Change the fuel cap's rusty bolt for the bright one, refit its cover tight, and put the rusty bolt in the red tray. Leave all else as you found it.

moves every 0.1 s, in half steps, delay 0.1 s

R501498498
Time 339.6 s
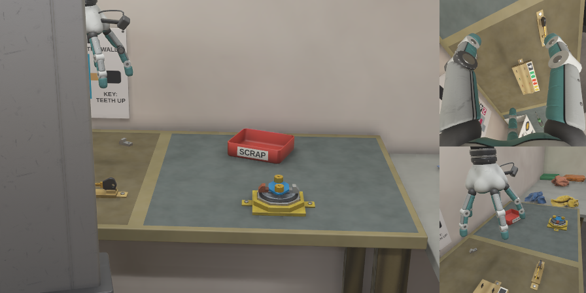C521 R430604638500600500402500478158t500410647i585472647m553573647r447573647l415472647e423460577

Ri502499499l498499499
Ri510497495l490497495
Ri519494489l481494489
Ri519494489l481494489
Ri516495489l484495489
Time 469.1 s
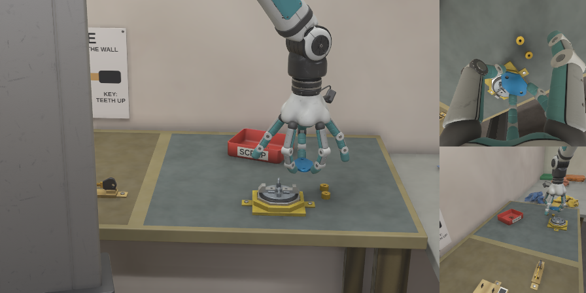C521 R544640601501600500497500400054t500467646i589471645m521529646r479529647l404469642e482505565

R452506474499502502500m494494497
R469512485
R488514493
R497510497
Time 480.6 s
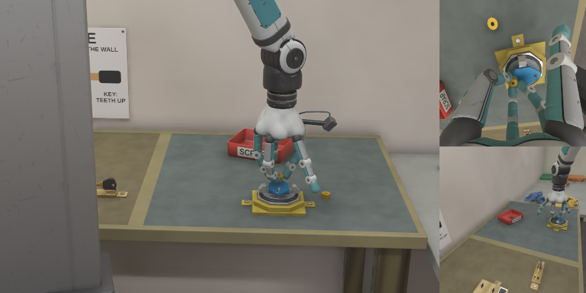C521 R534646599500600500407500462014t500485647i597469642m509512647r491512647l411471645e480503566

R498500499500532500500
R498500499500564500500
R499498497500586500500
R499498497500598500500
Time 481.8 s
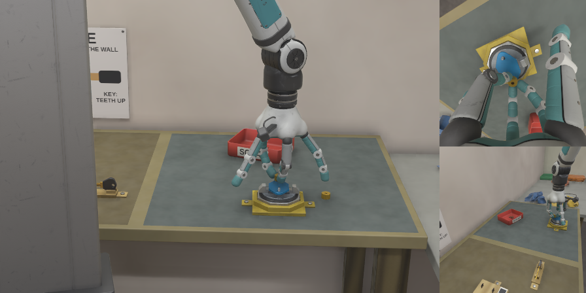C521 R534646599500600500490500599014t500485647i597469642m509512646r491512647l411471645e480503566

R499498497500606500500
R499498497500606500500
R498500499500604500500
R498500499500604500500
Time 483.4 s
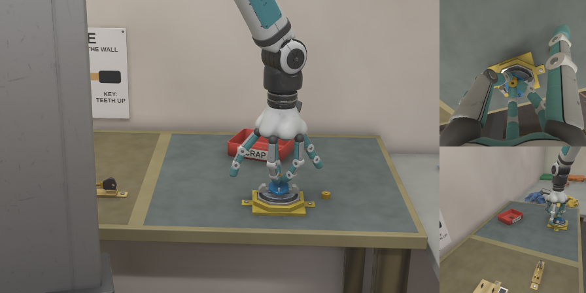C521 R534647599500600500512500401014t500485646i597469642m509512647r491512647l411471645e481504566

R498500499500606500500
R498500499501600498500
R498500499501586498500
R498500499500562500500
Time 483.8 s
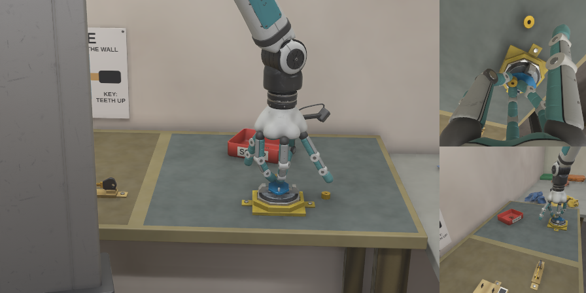C521 R534647599500600500441500419014t500485646i597469642m509512647r491512647l411471645e481503566

R500500500500532500500
hold
hold
R498498499500500500500m496494496r504491495
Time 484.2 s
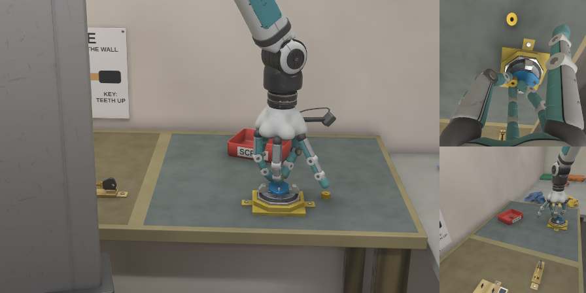C521 R534646599500600500425500434014t500485646i597469642m509512647r491512647l411471645e481504566

hold
hold
hold
R498498499
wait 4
R498500499500498500500t500505498i501500499m498497499r502495498
R498500499500492500500t500501500i501500500m500499500r500499500
R500500500500486500500t500499500m500501500r500501500
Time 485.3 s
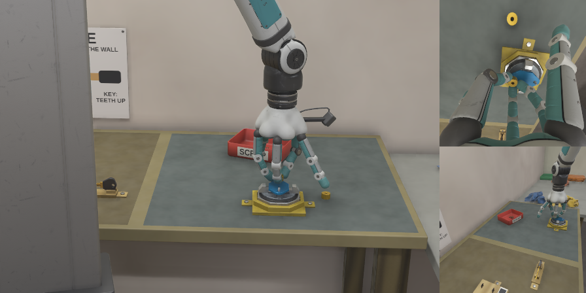C521 R534647599500600500426500433014t500485647i596469642m509512647r491512647l411471645e481503566

R500500500501476498500i501499499m500501500r499501500
R498500499501446498500t500499499m501501499
R498500499500414500500t500498499i501500500r499501499l498500499
R499500497500398500500t500495499m504503499r498504499
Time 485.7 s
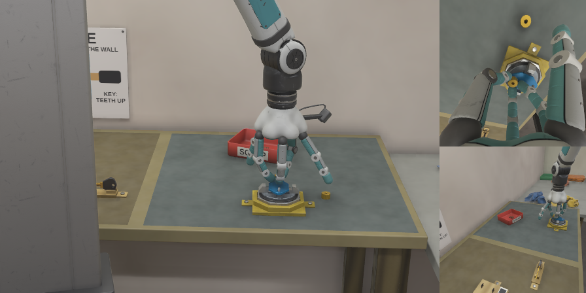C521 R534647599500600500450500413018t500483647i597468642m509514647r490513648l411471645e480503566

R499498497500396500500t500496500i501500500r498505499
R498498499500396500500t500498501i502499499m502502501r498504500l497499499
R498498499500396500500i509497493m500501501r499502500l490496494
R498498499500396500500i510497493r499500500l483494490
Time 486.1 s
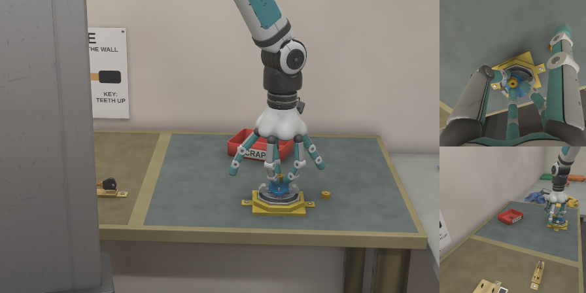C521 R534647599500600500525500403026t500479647i599468641m513517647r488517647l408470644e481504566

R498498499500396500500i507498495r500499500l485495490
R498498499500396500500i510496491l487496491
R499498497500396500500
R499498497500396500500l493498494
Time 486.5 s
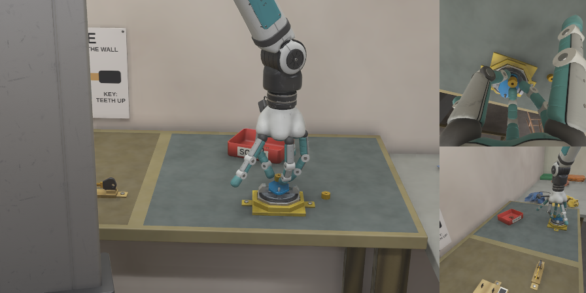C521 R534647599500600500586500449025t500480647i608465634m512517647r488517647l393465634e481504566

R498498499500396500500i504499497l496499496
R498498499500396500500l497499497
R498498499500396500500
R498498499500396500500
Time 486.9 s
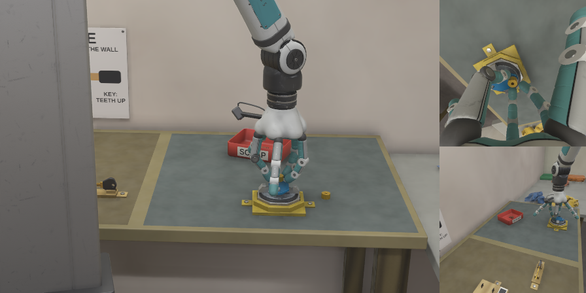C521 R534647599500600500597500524025t500480647i613463629m512517647r488517647l388464630e481503566

R498498499500396500500
R499498497500396500500
R499498497500396500500
R498498499500396500500
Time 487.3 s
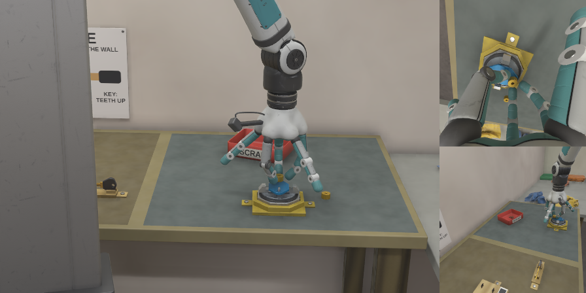C521 R534647599500600500552500585025t500480647i613463629m512517647r488517647l388463629e481503566

R498498499500396500500
R498498499500396500500
R498498499500396500500
R498498499500396500500
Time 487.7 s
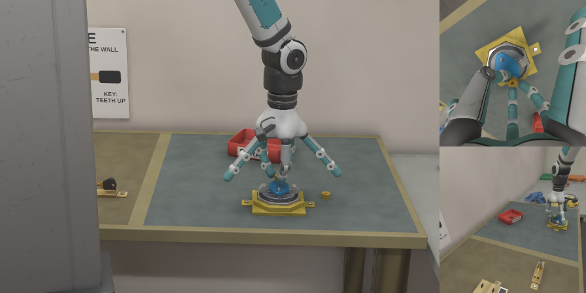C521 R534647599500600500477500597025t500480647i613463629m512517647r488517647l388463629e481503566

R498498499500396500500
R498498499501396498500
R498500499501394498500
R499498497500394500500
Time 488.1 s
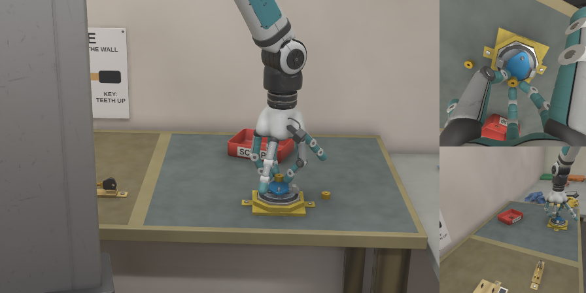C521 R534647599500600500415500553025t500480647i613463629m512517647r488517647l388463629e481503566

R499498497500396500500
R498498499500398500500
R498498499500406500500t500503500m499498500r501498500
R498498499500446500500t500506500m497495500r503496500
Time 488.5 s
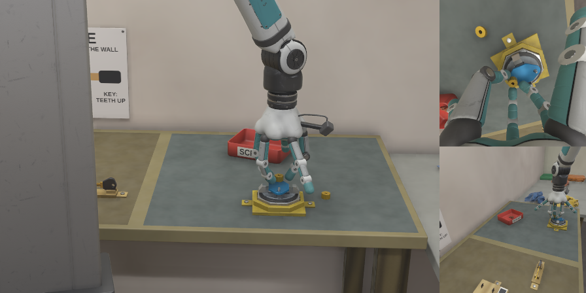C521 R534647599500600500402500478025t500480647i613463629m512517647r488517647l388463629e481504566

R499498497500488500500r503496500
R498498499500510500500t500506500m496495500r503496500
R498498499500526500500t500501499m496495499r504495499
R498500499500558500500t500503498m498498498r501498499
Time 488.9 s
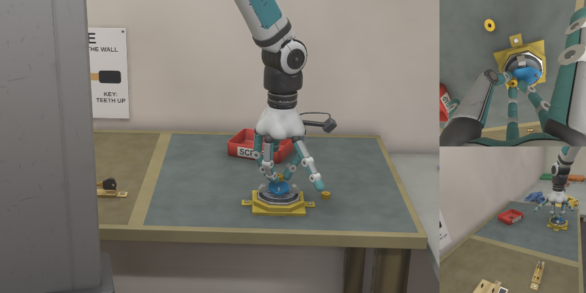C521 R534647599500600500405500469016t500485648i613463629m510513648r490513647l388463629e481504566

R498500499501588498500t500506496i498501502m496495496r502496497l502501502
R498498499501602498500t500510495i495502505m495494495r503494496l506502505
R498498499500604500500t500511495i494502505m494493495r504493496
R499498497500606500500i494502505l506502505
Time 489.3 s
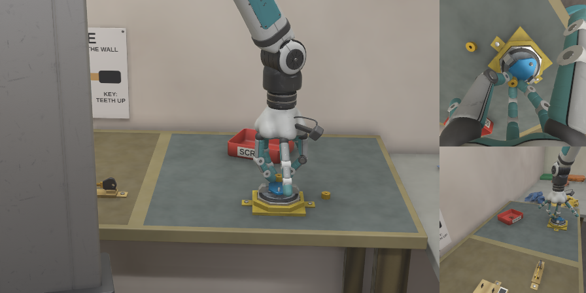C521 R534647599500600500406500533014t500485647i610464632m509512647r491512646l391465632e481503566

R498498499500606500500t500510495i494502505l506502505
R498498499500604500500i494502505l506502505
R498498499500604500500i494502505l506502504
R498498499500604500500i494502504l506502504
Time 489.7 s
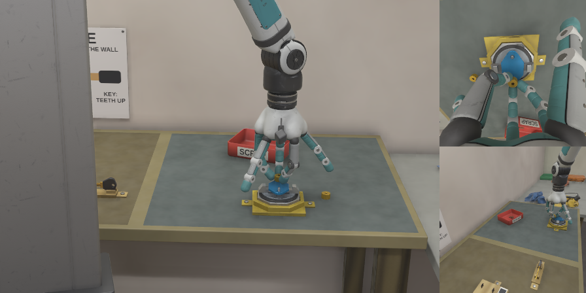C521 R534647599500600500456500590014t500486647i604467637m509512647r491513647l397467638e481504566

R498498499500604500500i497501502l507502504
R498498499500604500500l507502504
R498498499500604500500i497501501l507502504
R498498499500604500500
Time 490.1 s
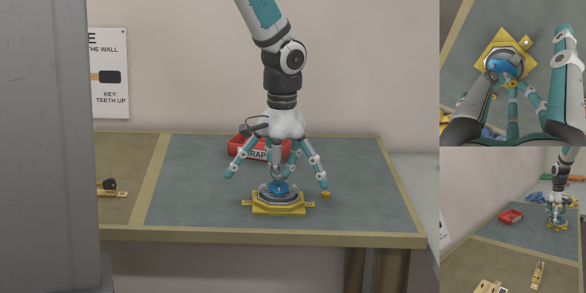C521 R534647599500600500532500595014t500486647i599468640m509512647r491513647l405469642e481504566

R498498499500604500500i497501502r503493496l505502502
R498498499500604500500i495501503
R498498499500604500500
R498498499501606498500i497501501
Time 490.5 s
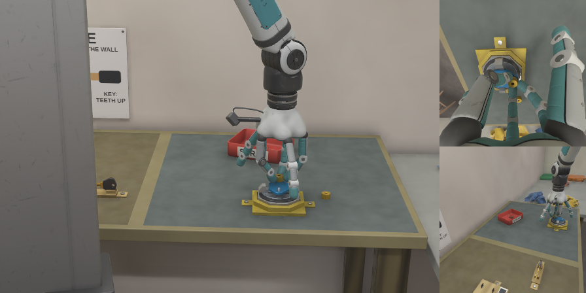C521 R534647599500600500589500545014t500486647i595469643m509512647r491512647l411471645e481504566

R498498499501606498500
R498498499500604500500i499500500
R501498498500604500500i497501501
R499498497500604500500
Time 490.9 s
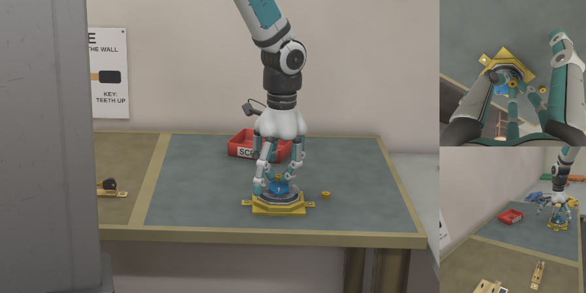C521 R534647599500600500595500468014t500486647i592470644m509512647r491512647l411471645e481504566

R498498499500604500500
R498498499500604500500
R498498499501604498500
R498498499501604498500
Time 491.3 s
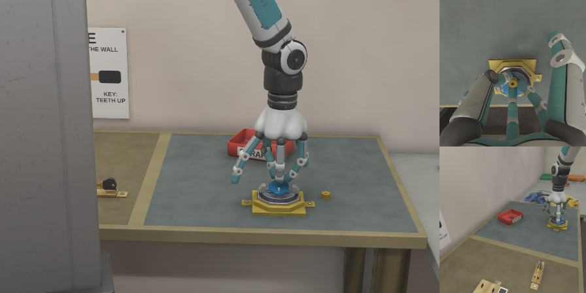C521 R534647599500600500545500411014t500486647i590471645m509512647r491512647l411471645e481504566

R498498499500604500500
R499498497500604500500
R498498499500604500500
R498498499500606500500
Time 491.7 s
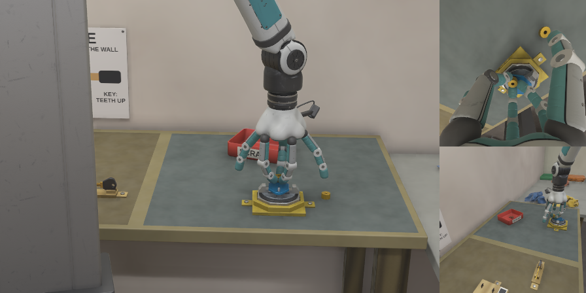C521 R534647599500600500470500405014t500486647i590471645m509512647r491512647l411471645e481504566

R498498499500592500500
R498498499500552500500
hold
R498498499500502500500t500507496m496494497r502494497
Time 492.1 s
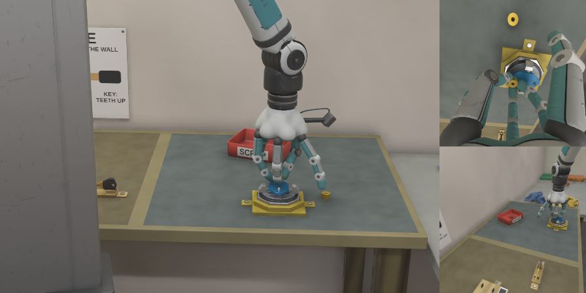C521 R534647599500600500426500433014t500486647i590471645m509512647r491512647l411471645e481504566

Rm497495497r502495497
Rt500504498m498497498r501497498
R498498499500496500500t500501500m499499500r500499500
R498498499500492500500t500499500m499500500r500501500
R498498499500488500500m500501500
R498500499501472498500t500499499r499501499
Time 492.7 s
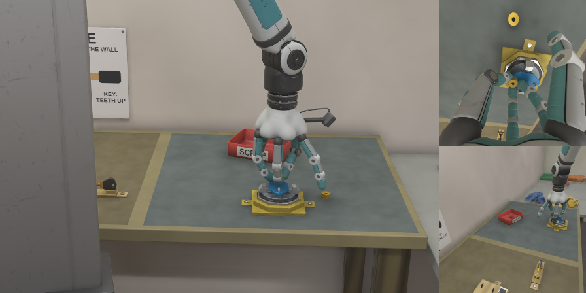C521 R534647599500600500428500431016t500485647i590471645m510513648r490513647l411471645e481504566

R498500499501438498500m501501499
R498498499500410500500t500496500i502500499m503503500r497503500l498499499
R499498497500398500500t500494500i510497494m504504500l490497495
R499498497500396500500t500496500i516495491m502502500l487496492
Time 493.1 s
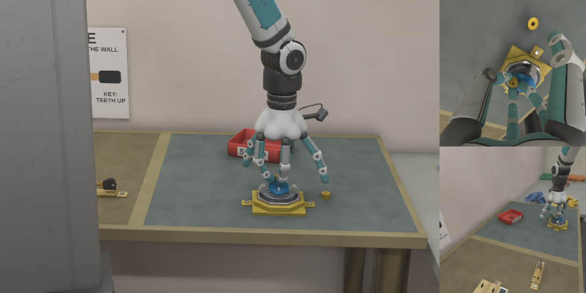C521 R534647599500600500462500407019t500483647i590471645m510515647r489514646l411471645e481504566

R498498499500396500500i514495491l484495490
R498498499500396500500i511496492l485495490
R498498499500396500500t500501500i509497493l489496492
R499498497500396500500r501500500l493498494
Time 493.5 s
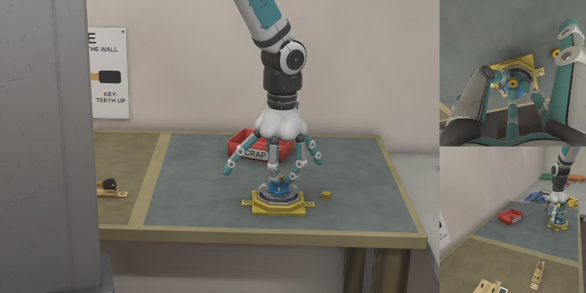C521 R534647599500600500538500408026t500479647i605466636m512517647r487517647l394466635e481504566

R498498499500396500500i505498496l497499497
R498498499500396500500
R498498499500396500500
R499498497500396500500
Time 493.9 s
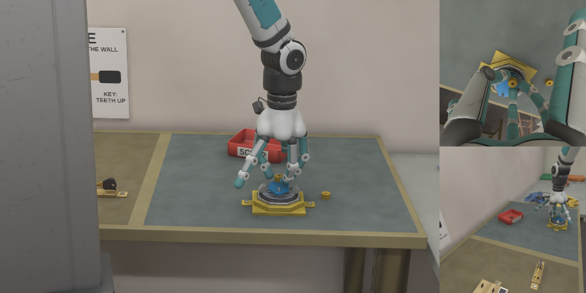C521 R534647599500600500592500461025t500480647i612463630m512517647r488517647l388464630e481504566

R499498497500396500500
R498498499500396500500
R498498499500396500500
R498498499500396500500
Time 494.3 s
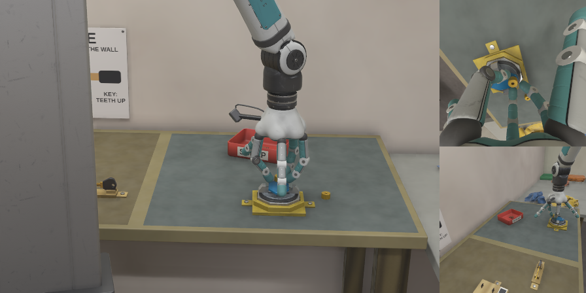C521 R534647599500600500593500537025t500480647i612463630m512517647r488517647l388464629e481504566

R498500499500396500500
R498500499500396500500
R498498499500394500500
R498498499500394500500
